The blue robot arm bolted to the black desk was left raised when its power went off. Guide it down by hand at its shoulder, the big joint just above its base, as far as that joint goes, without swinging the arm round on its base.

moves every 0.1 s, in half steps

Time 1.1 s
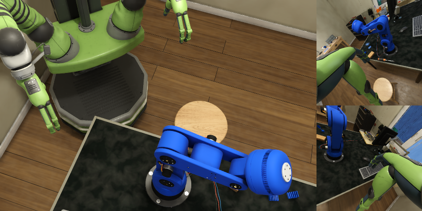C561 R425749382500600500546500411118t515472641i523610644m506610644e365720482 L526742467500600500454500589118t515527641i523390644m506390644e514716582

R499498502 L499498502
R514498499500504491500
R536500493500510479500
R557502488501514469500
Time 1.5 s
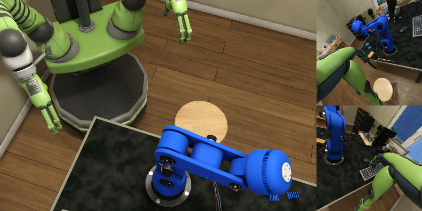C561 R429749381506600500543497410118t515472641i523610644m506610644e365720481 L526742467500600500454500589118t515527641i523390644m506390644e514716582

R568504485503518461500
R573504483503518458500
R573504483502520455500
R573504483501520457500
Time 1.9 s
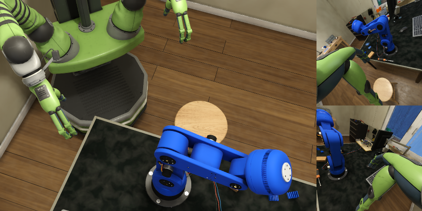C561 R441750378527596500533491406118t515472641i523610644m506610644e366720480 L526742467500600500454500589118t515527641i523390644m506390644e514716582

R573504483501520457500
R575506484503518458500
R575506484501518457500
R575508484502520455500
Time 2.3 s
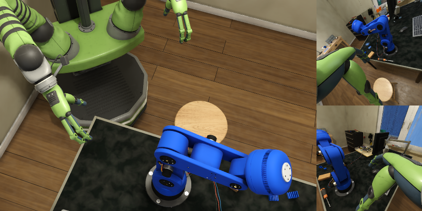C561 R457751374552585497518486403118t515472641i523610644m506610644e367721479 L526742467500600500454500589118t515527641i523390644m506390644e514716582

R575508484502520455500
R575508484503520458500
R575510484503520458500
R577510485501518457500
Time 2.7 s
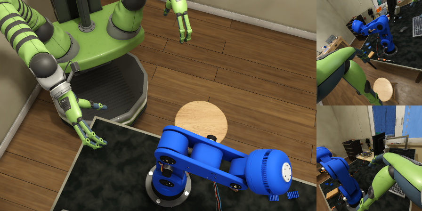C561 R471752371571570491502485401118t515472641i523610644m506610644e370721477 L526742467500600500454500589118t515527641i523390644m506390644e514716582

R577510485501520457500
R578512484501520457500
R579510485504520456500
R579512485504518456500
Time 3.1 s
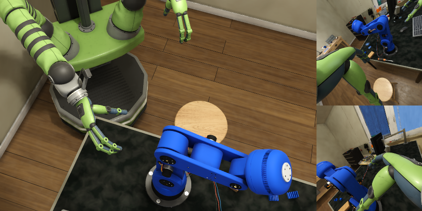C561 R485753368585551483488488401118t515472641i523610644m506610644e379721476 L526742467500600500454500589118t515527641i523390644m506390644e514716582

R579512485503518458500
R579512485501520457500
R579510485501520457500
R578510484500520459500
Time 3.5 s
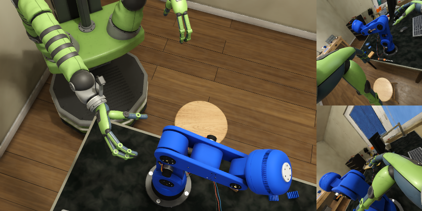C561 R499754364592529475475495403118t515472641i523610644m506610644e397721479 L527742467500600500454500589118t515527641i523390644m506390644e514716582

R575512480501520462500
R571512480500516470500
R563512482501510482500
R553508483
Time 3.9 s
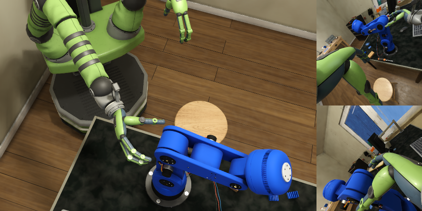C561 R511756361593515467467500406118t515472641i523610644m506610644e416726481 L527742467500600500454500589118t515527641i523390644m506390644e514716582

R542506487
R528504490
R514502496
hold
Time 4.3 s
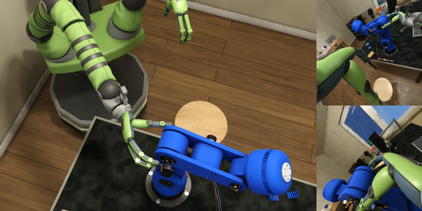C561 R516756359593514467467500406118t515472641i523610644m506610644e422730479 L527742467500600500454500589118t515527641i523390644m506390644e514716582

R499500502
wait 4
R496496503
hold
R496494503
hold
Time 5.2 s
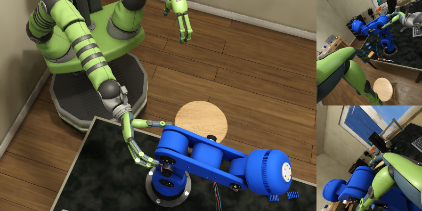C561 R516756359593514467467500406118t515472641i523610644m506610644e422730480 L527742467500600500454500589118t515527641i523390644m506390644e514716582

hold
R497498501
hold
Rt500503501i500497500m500497500
Rt500504502i500495500m500495500
Ri500495500m500495500
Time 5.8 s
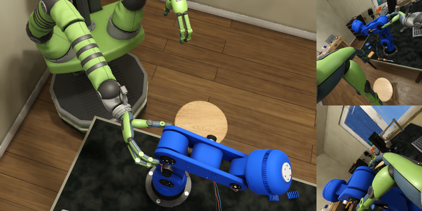C561 R516756359593514467467500406116t515475642i523606644m506607644e422730480 L527742467500600500454500589118t515527641i523390644m506390644e514716582

Rt500507501i500495500m500495500
Rt500505501i500495500m500495500
Rt500505500i500495500m500495500
Rt500499500i500495500m500495500
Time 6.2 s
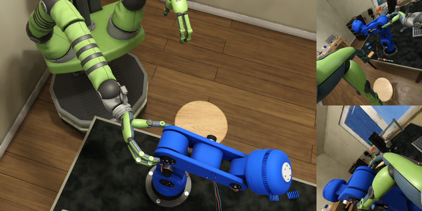C561 R516756359593514467467500406105t515480643i523600644m506601644e422730480 L527742467500600500454500589118t515527641i523390644m506390644e514716582

Rt500499500i500495500m500495500
Ri500495500m500495500
Ri500495500m500495500
Ri500495500m500495500
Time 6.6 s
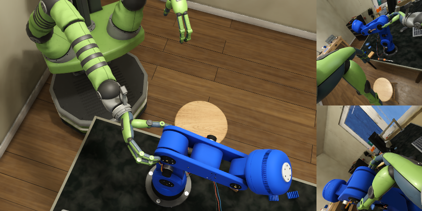C561 R516756359593514467467500406101t515479643i523595644m506594644e422730480 L527742467500600500454500589118t515527641i523390644m506390644e514716582

Ri500500501m500495500
Ri500501500m500495500
Rm500495500
Rt500513504i500497500m500498500
Rt500525505i499489500m500495499
Rt500536505i499482500m500490499
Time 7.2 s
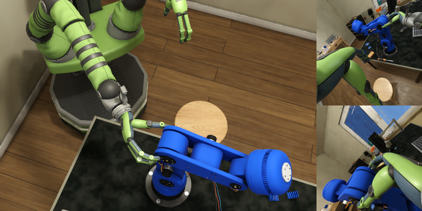C561 R516756359593514467467500406097t515482644i523595644m506592644e422730480 L526742467500600500454500589118t515527641i523390644m506390644e514716582

Rt501536504i499480499m500487498
R501498498t501531504i499483499m500487498
R513498493
R525496491t502532504
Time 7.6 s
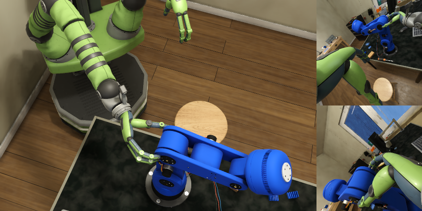C561 R515756359593514467467500406094t514484644i523592644m506592644e422730480 L526742468500600500454500589118t515527641i523390644m506390644e514716582

R543494485t503535504
R556494478t502538507i499483499m501488498
R559498471t501535507i499479499m501484498
R562500470t500532505i499480499
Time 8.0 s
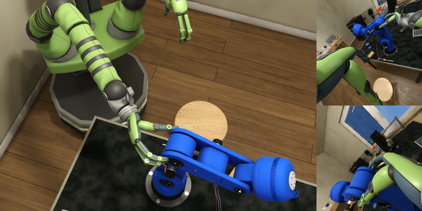C561 R522755357594514468467501406094t515484645i523592644m505593643e426734477 L526742468500600500454500589118t515527641i523390644m506390644e514716582

R567504473t499532503
R568506476t499534504m501489500
R568510476t499537504
R563516473t499538507
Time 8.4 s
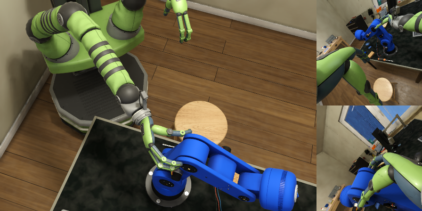C561 R533755354594515468467501405099t515481641i523595644m505596643e435742474 L527742468500600500454500589118t515527641i523390644m506390644e514716582

R559520471t498535507i499479498m501484499
R557522472
R557526476t496532503
R555528480
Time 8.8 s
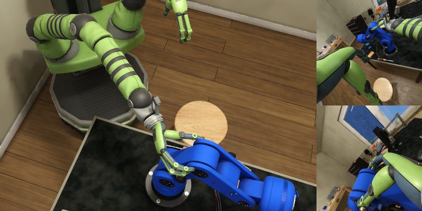C561 R542758350593515466465502406094t516483645i523591644m505592642e445753471 L526742467500600500454500589118t515527641i523390644m506390644e514716582

R547528481
R537526482t495535506i499482498m501487500
R529522482
R520520484t493532507i499479498m501484500
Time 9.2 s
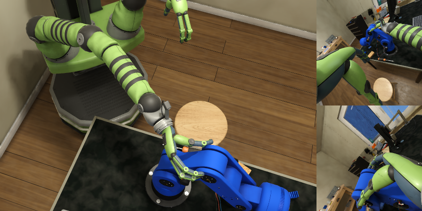C561 R549761349593515466466502406098t517482641i523594644m505596642e449763467 L527742468500600500454500589118t515527641i523390644m506390644e514716582

R517520486t499536505i499481498m501486500
Rt499536503
hold
R513516493 L500500500
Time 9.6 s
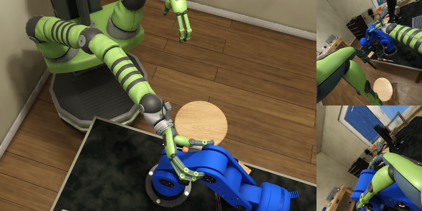C561 R549761348593514466465501406098t518479641i522592644m506593641e450765467 L526742468500600500454500589118t515527641i523390644m506390644e514716582

Rt498538507i499483499
Rt497533508i499483499m500488501
R511514488t498515508i500491500m500493501
R507510492t500500499i500500499m500500501
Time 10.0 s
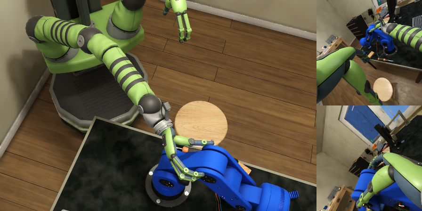C561 R549761348593514466465501406095t518482644i522592644m506593640e449764466 L526742468500600500454500589118t515527641i523390644m506390644e514716582

R501506498t500496499i500503500m500503501
R499504502t499496497i500504500m500505501
R485496506t499496497i500504500m499503500
R471488511t500496497i500504500m499503500 L495496504
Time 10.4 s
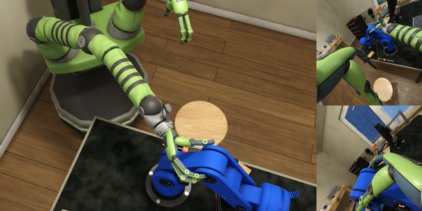C561 R550762348593514467466500406108t518473640i523595644m506598641e449763467 L527742467500600500454500589118t515527641i523390644m506390644e514716582

R453486515t499496499i500509500m500508501
R443488521t498495499i500513500m500513502
R427486528t498497500i500511500
R417486538
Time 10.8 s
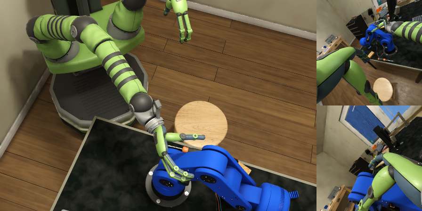C561 R541760350593514467466500406118t516470640i523608644m506610643e443751471 L527742468500600500454500589118t515527641i523390644m506390644e514716582

R404488550t499502501
R397490562e420402554
R398492565e420412554
R405494564e424426550
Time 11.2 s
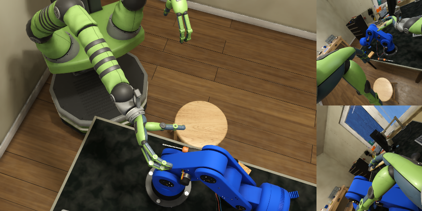C561 R524759359593514467466500406118t516472641i523610644m506611643e430734480 L527742468500600500454500589118t515527641i523390644m506390644e514716582

R419494556e431440542
R431496546e442454534
R451496535
hold
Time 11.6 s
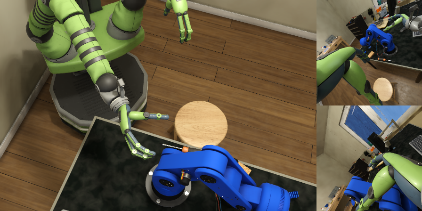C561 R512758368593514467466500406118t515472641i523610644m506611643e420726487 L527742468500600500454500589118t515527641i523390644m506390644e514716582

hold
hold
hold
hold
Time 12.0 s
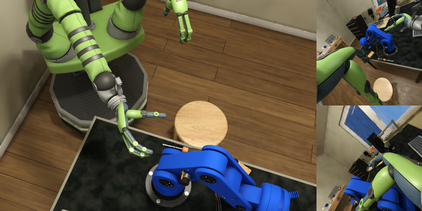C561 R511758368593514467467500406118t515472641i523610644m506611643e418725487 L527742467500600500454500589118t515527641i523390644m506390644e514716582

hold
hold
hold
hold
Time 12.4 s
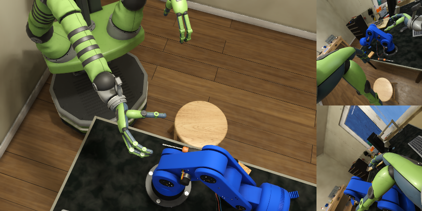C561 R511758368593514467467500406118t515472641i523610644m506611643e418725487 L527742467500600500454500589118t515527641i523390644m506390644e514716582

hold
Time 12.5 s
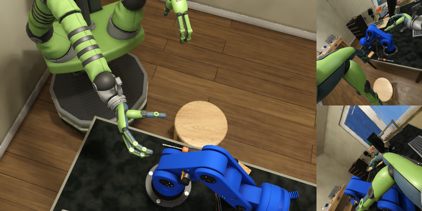C561 R511758368593514467467500406118t515472641i523610644m506611643e418725487 L527742467500600500454500589118t515527641i523390644m506390644e514716582

hold
hold
hold
hold
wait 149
done
